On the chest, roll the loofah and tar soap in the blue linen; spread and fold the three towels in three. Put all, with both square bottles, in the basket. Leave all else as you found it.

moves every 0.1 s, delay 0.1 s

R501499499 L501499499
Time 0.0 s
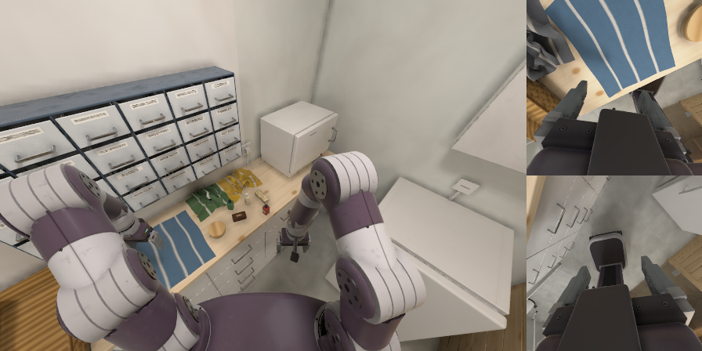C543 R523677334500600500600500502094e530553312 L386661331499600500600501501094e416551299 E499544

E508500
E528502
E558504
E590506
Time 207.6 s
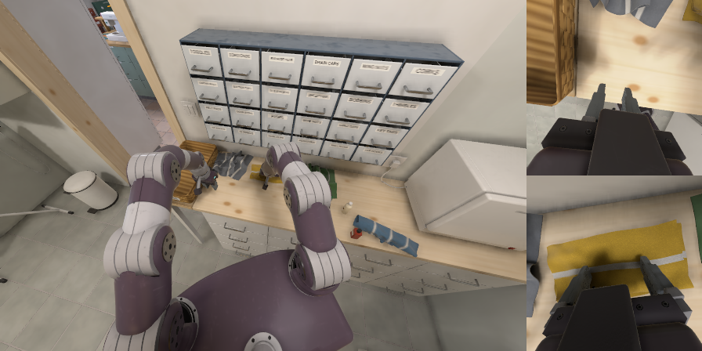C551 R506703424510582556598500481090e511598353 L431678383504598517597500477032e434576321 E480552

R503501506503505499500
hold
hold
hold
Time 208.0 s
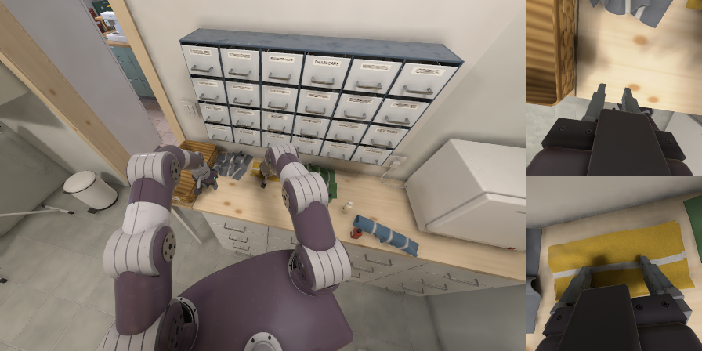C551 R507703426513581557597500477090e511600354 L431678383504598517597500477032e434576321 E480552

hold
R501499499 L499499496500498500500
R501496499 L498499493500495500500
R500491497 L497498487500492500500
R499486495500500500493 L496497482500489500500
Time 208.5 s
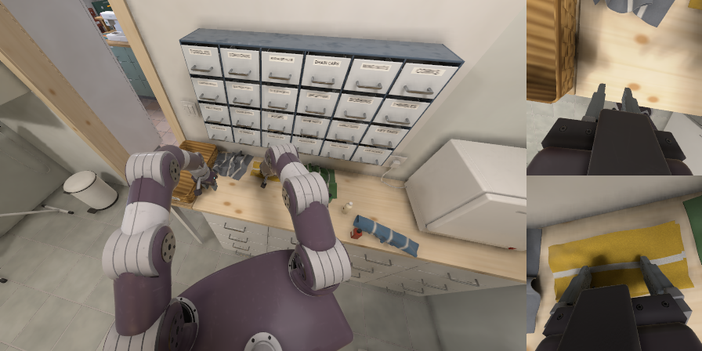C551 R507702425514581557597500477090e511598353 L431678380503598517598500482032e434574319 E480552

R499486492 L495497479500487500500
R498489491 L494498478500487500500
R496490489500499500493 L494499478500487500500
R495490488500497500500 L495500478500487500500
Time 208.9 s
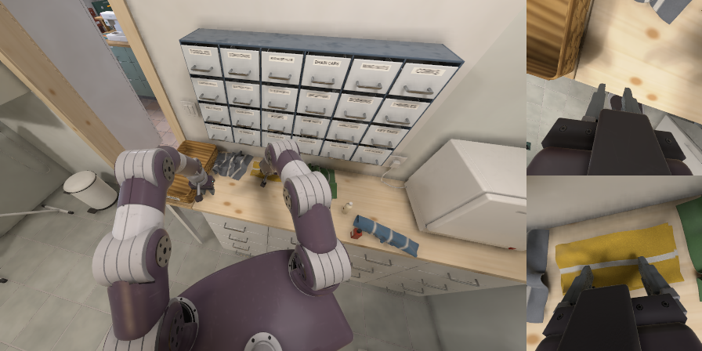C551 R506697423513581557597500477076e510592351 L428677372500598518600500502032e433568315 E480552

R494492484500496500493 L495499478499487500500
R492492481500495500500 L494499477499487500500
R491493479500494500493 L494499476500487500500
R490494478500494500500 L494499476500488500500
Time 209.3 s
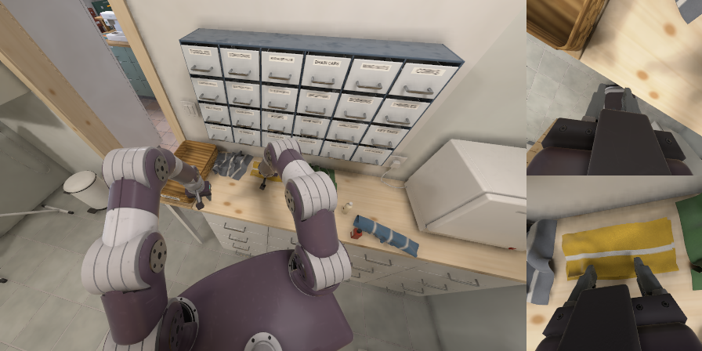C551 R503694416509581558599500484062e510588345 L426678362497598517598500522032e433564312 E480552

R492496482500495500493 L495499482499491500500
R495498488499497500500 L497499488499494500500
R498499494499498500493
L500500498
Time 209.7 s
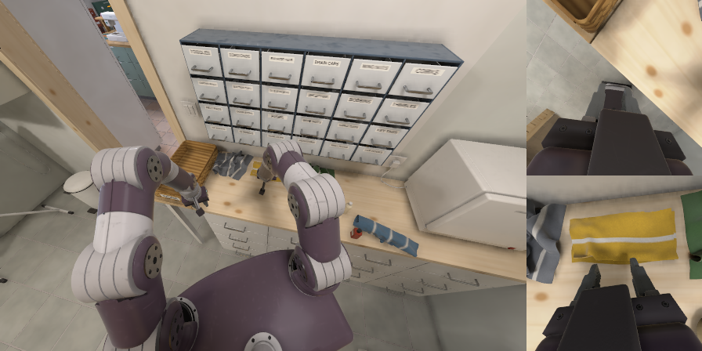C551 R500692410506581558600500491048e509586342 L424677356495598517594500533032e433562310 E480552

R500499499500500500493
R500499499
hold
L500499499
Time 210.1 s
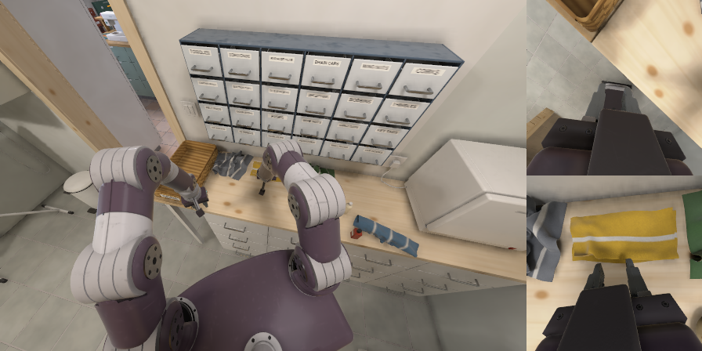C551 R500692409505581558600500491041e509586341 L424678356495599516594500533032e433562310 E480552

hold
R501499499
hold
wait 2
R498499499
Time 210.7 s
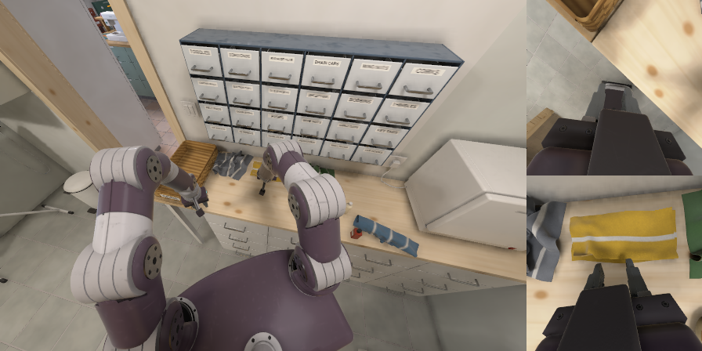C551 R500692409505581558600500491041e510586341 L424678356495599516594500533032e433562310 E480552

R489497497499497502500
R474493492497493505500e494492498 Le500502501
R460489485494489507500e490486498 Le500502500
R450488474490485508500e488481497 Le500501499
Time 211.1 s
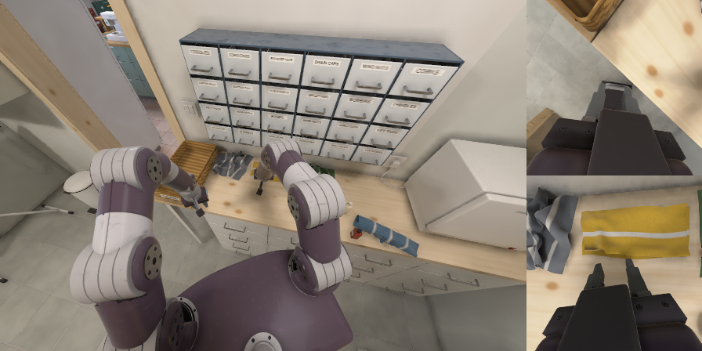C551 R492691407497583556600505498041e508584340 L424678356495599516594500533032e432563310 E480552

R449487462486483507500e486477495 Le500501499
R457486451483483502500e486475492 Le500501499
R471485446482484497500
R486484448483486492500
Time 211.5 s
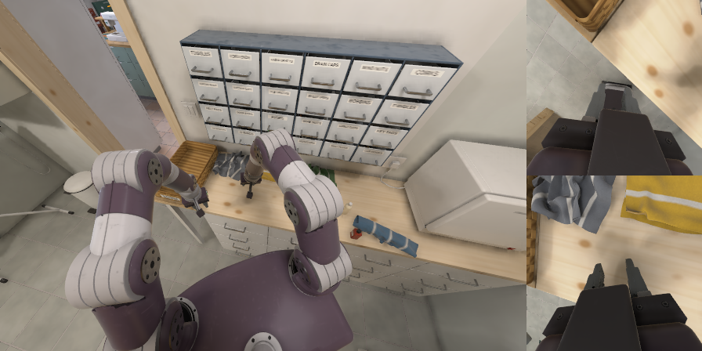C551 R473686390481592534597512520041e502575338 L424679356495599516594500533032e433564309 E480552

R497484455486489489500
R505486466490493489500
R508489477493495491500
R506494488496497494500
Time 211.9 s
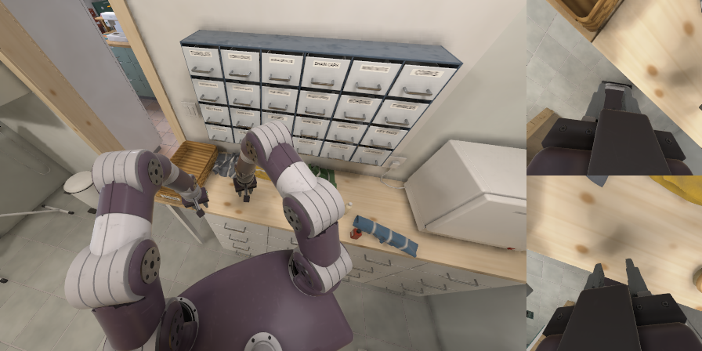C551 R473680372493599514594502533041e498565331 L424679356495599516594500533032e433564309 E480552

hold
hold
hold
B502503497
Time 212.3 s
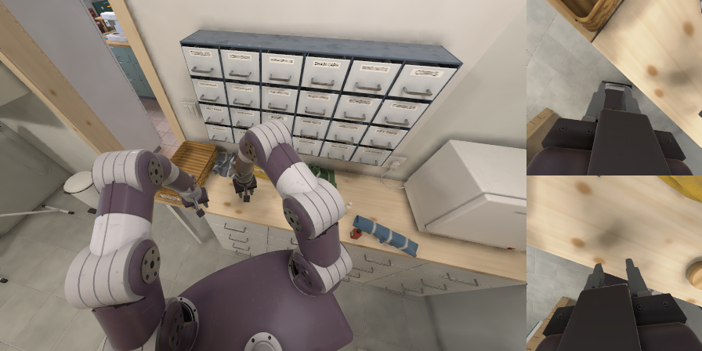C551 R473679371495599513594500534041e498564331 L424679356495599516594500533032e433564309 E480552

B505511488
B510521477
R497499499 B515530467
B520539459
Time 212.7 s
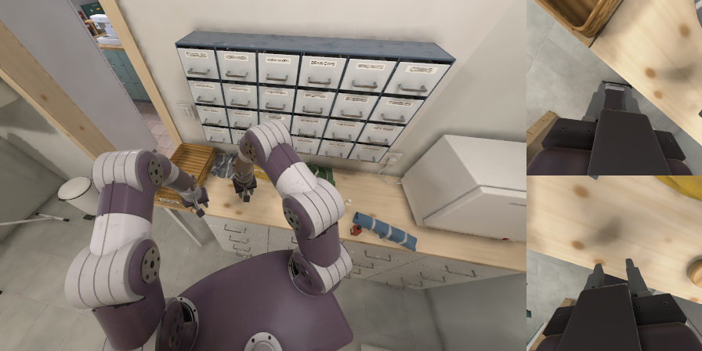C551 R472679371495599513594500534041e496564331 L423678356494598516594500533032e431564310 E480552

B524546451
B527551444
B530555438
B531556437
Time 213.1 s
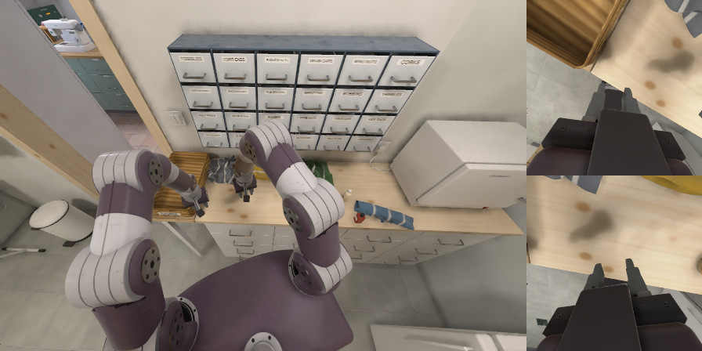C551 R473679372495599513594500534041e498564332 L424678356495599516594500533032e432564310 E480552

B532557436
B531558436
B529554440
B527550445
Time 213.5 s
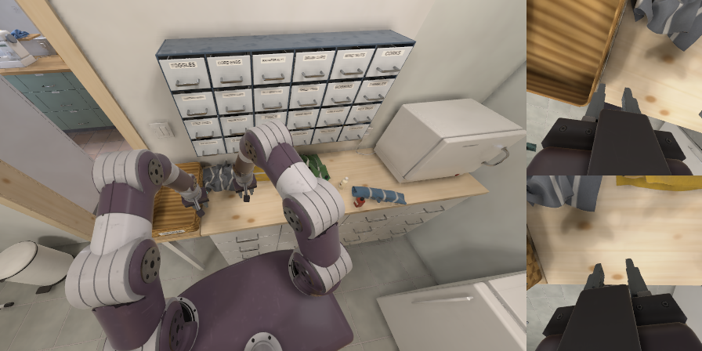C551 R473679371495599513594500534041e500564331 L425679356495599516594500533032e435564308 E480552

B524545451
B519537460
B515529468
B510520478
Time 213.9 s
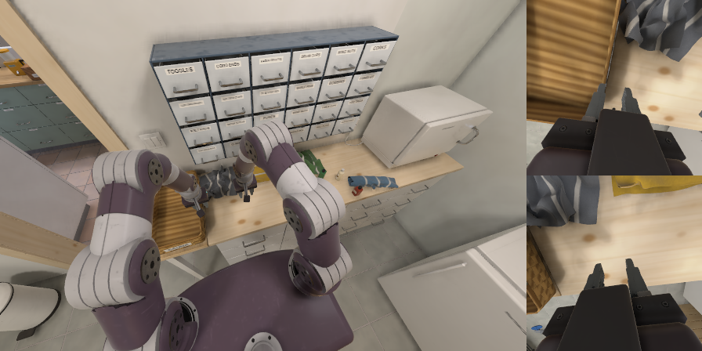C551 R474679371495599513594500534041e500564331 L425679356495599516594499533032e435564308 E480552

B505510489
hold
hold
hold
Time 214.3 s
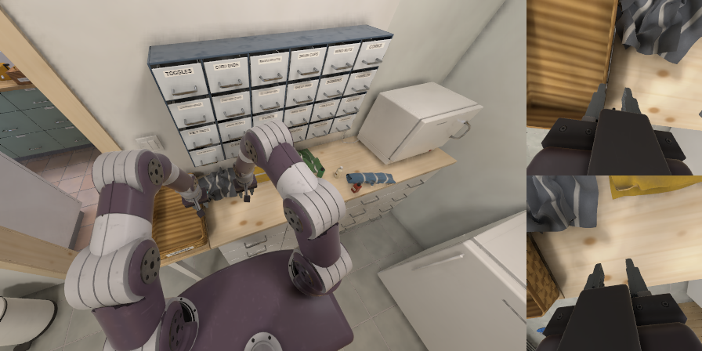C551 R473679371495599513594500534041e498564331 L425678356495599516594500533032e433564309 E480552

hold
hold
hold
hold
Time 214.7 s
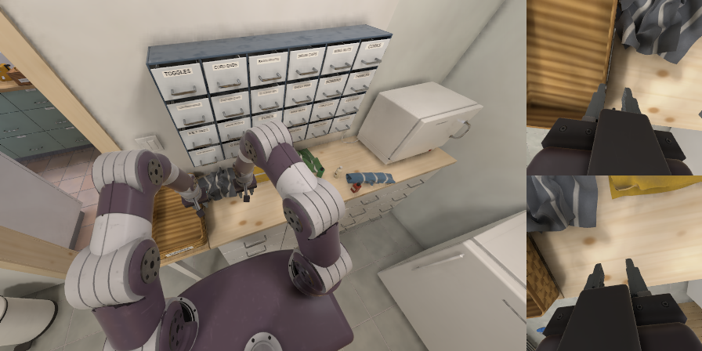C551 R473679371495599513594500534041e498564331 L424679356495599516594500533032e433564309 E480552

hold
E503500
E521500
E548500
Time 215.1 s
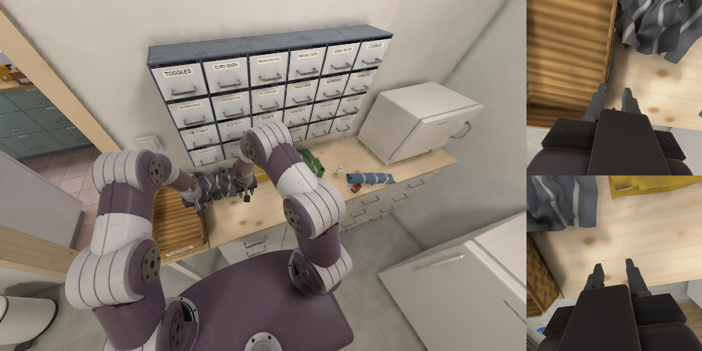C551 R474679371495599513594500533041e499564331 L425679356495599516595500532032e433564310 E480552

E571500
E574500
E555500
hold
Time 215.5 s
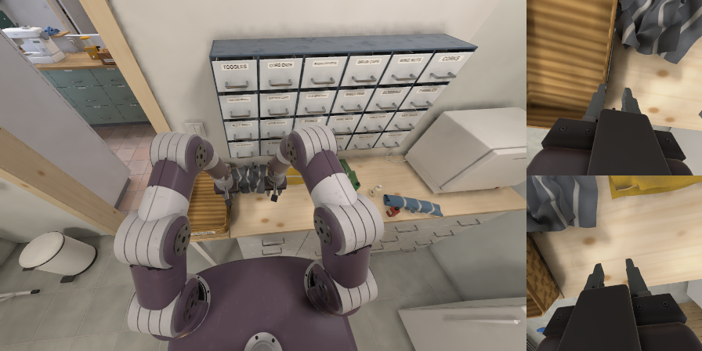C551 R515679371499599514600500504041e526564325 L463679372500599517600500503032e457564325 E498552

hold
hold
hold
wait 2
R499500501501498500500 L501500500501500500500
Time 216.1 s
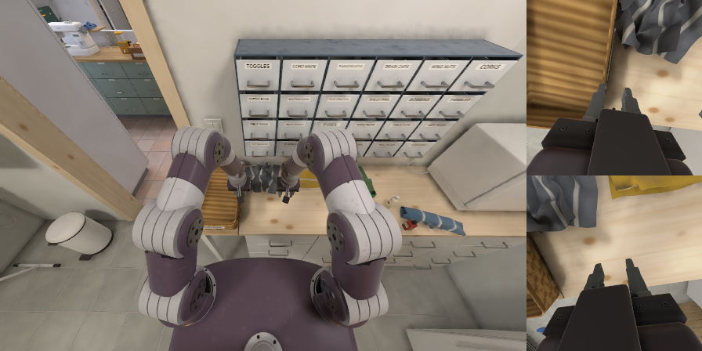C551 R520679370500599514600500499041e530564324 L469679373501599517600500499032e461564326 E500552

R498501503502495500500 L502501502502500500495
R497502505504492500500 L503503505503500500500
R495503508505489501500 L505504507504500500500
R494504510505488501500 L505505507504500500500
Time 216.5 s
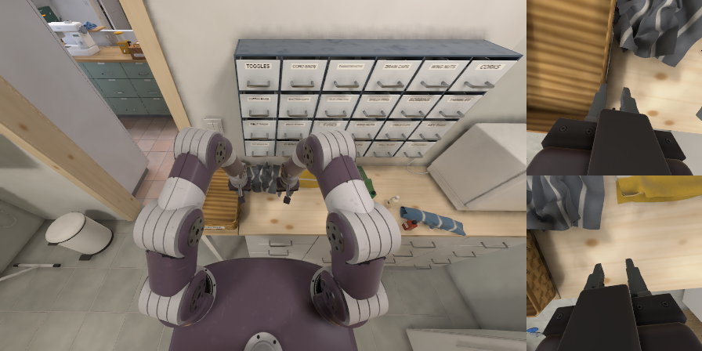C551 R519680373498598518599500511041e530565325 L471680375500598521600500499027e462565327 E500552

R495505511505487501494 L505506508504500500494
R495507510505487501500 L504507508504500500500
R494508511505488501500 L504507508505500500500
R493508511505488502500 L504508508505500500500
